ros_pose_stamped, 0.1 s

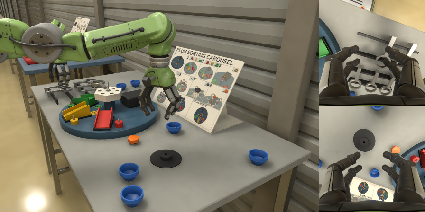R 560 -378 154, 0 0 -100, -53 85 0, 51, tips 19 -33 147, 18 34 147, -18 34 146, -18 -34 147. L 398 322 101, -9 -3 -100, -27 96 0, 60, tips 18 38 147, 18 -38 146, -18 -38 146, -18 38 147. Base. Camera 159 -1019 489, 49 78 -39, 85 -53 0
right_pose: {position: {x: 0.5599, y: -0.3776, z: 0.1538}, orientation: {x: -0.277, y: 0.961, z: 0.001, w: 0.002}}
right_gripper: {position: 0.0514}
right_thumb: {thumb_x: 0.0189, thumb_y: -0.0335, thumb_z: 0.1470}
right_index: {index_x: 0.0184, index_y: 0.0340, index_z: 0.1470}
right_middle: {middle_x: -0.0184, middle_y: 0.0338, middle_z: 0.1462}
right_ring: {ring_x: -0.0184, ring_y: -0.0342, ring_z: 0.1469}
left_pose: {position: {x: 0.3982, y: 0.3217, z: 0.1006}, orientation: {x: 0.138, y: -0.989, z: 0.009, w: 0.049}}
left_gripper: {position: 0.0601}
left_thumb: {thumb_x: 0.0184, thumb_y: 0.0380, thumb_z: 0.1467}
left_index: {index_x: 0.0184, index_y: -0.0381, index_z: 0.1464}
left_middle: {middle_x: -0.0184, middle_y: -0.0379, middle_z: 0.1465}
left_ring: {ring_x: -0.0184, ring_y: 0.0378, ring_z: 0.1465}
base: {forward: 0.0000, left: 0.0000, turn_left: 0.000}

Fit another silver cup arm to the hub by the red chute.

right_pose: {position: {x: 0.5599, y: -0.3776, z: 0.1538}, orientation: {x: -0.277, y: 0.961, z: 0.001, w: 0.001}}
right_gripper: {position: 0.0508}
right_index: {index_x: 0.0184, index_y: 0.0339, index_z: 0.1470}
right_middle: {middle_x: -0.0184, middle_y: 0.0333, middle_z: 0.1461}
right_ring: {ring_x: -0.0184, ring_y: -0.0342, ring_z: 0.1470}
left_pose: {position: {x: 0.3751, y: 0.3652, z: 0.0842}, orientation: {x: 0.030, y: -0.998, z: -0.002, w: 0.057}}
left_index: {index_x: 0.0184, index_y: -0.0378, index_z: 0.1464}
left_middle: {middle_x: -0.0184, middle_y: -0.0383, middle_z: 0.1465}
left_ring: {ring_x: -0.0184, ring_y: 0.0376, ring_z: 0.1464}
base: {forward: -0.0002, left: 0.0000, turn_left: 0.000}
